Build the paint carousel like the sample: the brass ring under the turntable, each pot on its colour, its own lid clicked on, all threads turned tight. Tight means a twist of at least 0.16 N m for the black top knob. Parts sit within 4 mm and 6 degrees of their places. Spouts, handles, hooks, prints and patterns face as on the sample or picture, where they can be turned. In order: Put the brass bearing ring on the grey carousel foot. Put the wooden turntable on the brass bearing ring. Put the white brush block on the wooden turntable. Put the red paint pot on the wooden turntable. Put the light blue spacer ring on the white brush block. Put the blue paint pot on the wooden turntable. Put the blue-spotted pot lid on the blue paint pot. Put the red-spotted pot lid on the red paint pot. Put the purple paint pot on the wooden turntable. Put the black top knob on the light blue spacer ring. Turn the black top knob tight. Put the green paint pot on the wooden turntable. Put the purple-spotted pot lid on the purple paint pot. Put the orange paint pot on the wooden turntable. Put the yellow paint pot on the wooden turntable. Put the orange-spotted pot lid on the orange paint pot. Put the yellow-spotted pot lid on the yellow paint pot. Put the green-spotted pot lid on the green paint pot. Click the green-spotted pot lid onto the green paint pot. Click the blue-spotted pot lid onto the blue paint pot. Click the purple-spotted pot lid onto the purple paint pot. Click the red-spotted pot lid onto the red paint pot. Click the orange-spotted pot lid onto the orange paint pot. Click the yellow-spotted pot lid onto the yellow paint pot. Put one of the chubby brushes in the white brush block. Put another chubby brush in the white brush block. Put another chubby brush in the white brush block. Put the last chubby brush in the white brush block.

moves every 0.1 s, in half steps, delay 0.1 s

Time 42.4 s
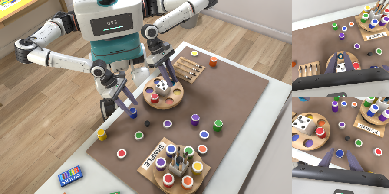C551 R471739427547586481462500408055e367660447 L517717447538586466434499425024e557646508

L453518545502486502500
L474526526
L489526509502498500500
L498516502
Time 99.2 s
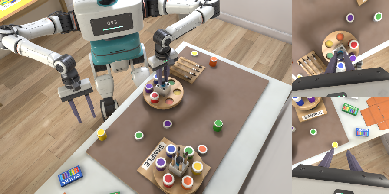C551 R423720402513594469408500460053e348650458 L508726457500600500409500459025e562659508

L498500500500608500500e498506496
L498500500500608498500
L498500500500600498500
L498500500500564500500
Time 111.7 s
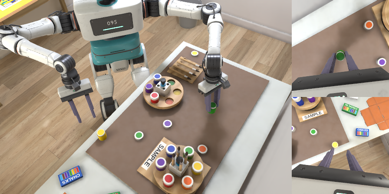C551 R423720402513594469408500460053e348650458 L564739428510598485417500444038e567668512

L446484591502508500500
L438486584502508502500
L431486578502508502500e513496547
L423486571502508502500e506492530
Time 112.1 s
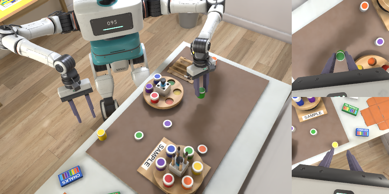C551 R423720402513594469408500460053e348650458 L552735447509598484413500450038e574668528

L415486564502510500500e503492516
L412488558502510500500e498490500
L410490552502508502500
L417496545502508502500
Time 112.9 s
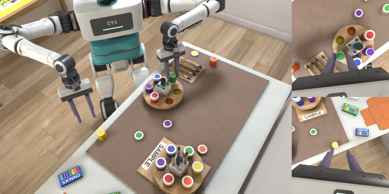C551 R423720402513594469408500460053e348650458 L519733470507598484408500460038e573665528

hold
hold
hold
hold
hold
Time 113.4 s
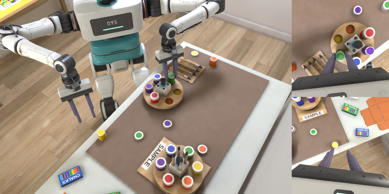C551 R423720402513594469408500460053e348650458 L518735471506599484408499460038e573666527

L502506500500502498500
L502512500
L502516500
L502518500
L500518500
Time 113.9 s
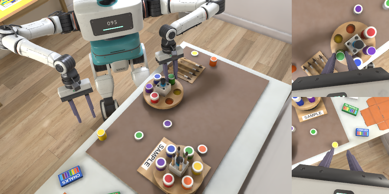C551 R423720402513594469408500460053e348650458 L519737470507598484408500461038e573666527

L500516500500500500511
L500510500
hold
hold
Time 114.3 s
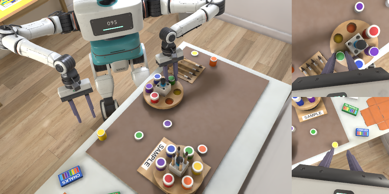C551 R423720402513594469408500460053e348650458 L519741470507598484408500461038e573668527

hold
hold
L500496500
L500484500
L504468498
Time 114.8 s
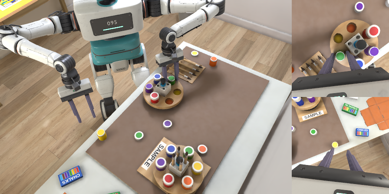C551 R423720402513594469408500460053e348650458 L519741471507598484408500461049e573668527

L523450489e503482518
L548440479e504482528
L570444471
L585454464
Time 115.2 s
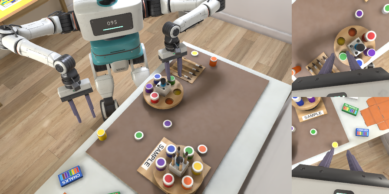C551 R423720402513594469408500460053e348650458 L524731468507598484408500461049e574665530

L591462462
L589468462
L579476465
L564486472
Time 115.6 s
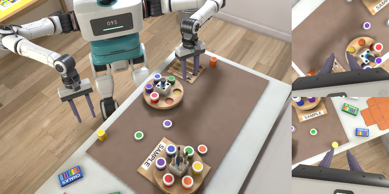C551 R423720402513594469408500460053e348650458 L543722460506599484408500461049e575665535

L543498481
L525506490
L512508495
hold
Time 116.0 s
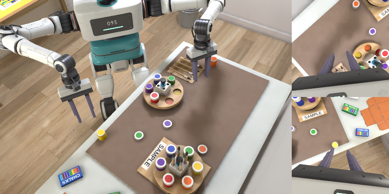C551 R423720402513594469408500460053e348650458 L553720455506599484408500461049e575666535

hold
hold
hold
B500500503
B500500513
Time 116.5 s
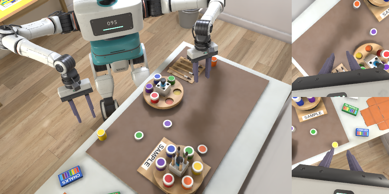C551 R423720402513594469408500460053e348650458 L554721455507598484408500461049e575666535

B500500527
R502500500 L502500502 B500500541
R504500500 B500500553
L502500502 B500500562
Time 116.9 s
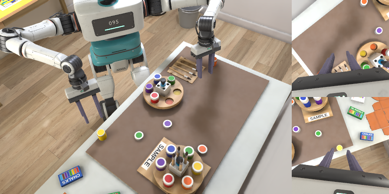C551 R434720401516594470411500454053e355650452 L560721464508598485411500454049e576666546

R502500500500498500500 L500500502500498500500 B500500568
L500500502 B500500571
B500500572
B500500570
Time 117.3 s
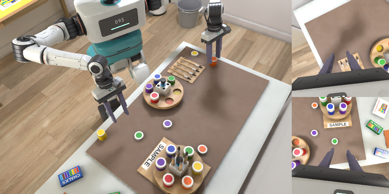C551 R464721403521594474423500436053e376650436 L575721491511598487423500436049e573666574

B500500564
B500500556
B500500545
L500500498 B500500533
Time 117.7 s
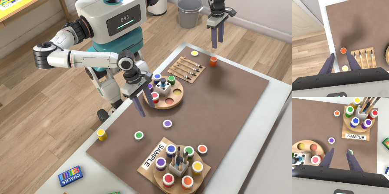C551 R492721411526594479437500422053e400650426 L583721519514598489437500422049e565666600

R498500500 B500500519
L498500498
R496500498 L498500496500502500500
hold
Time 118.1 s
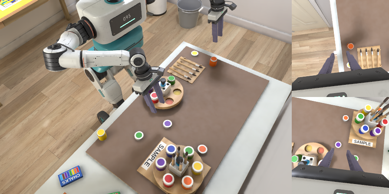C551 R501720415528594480443500418053e408650424 L585721529514598490442500418049e562666608

R500500500500502500500
hold
hold
hold
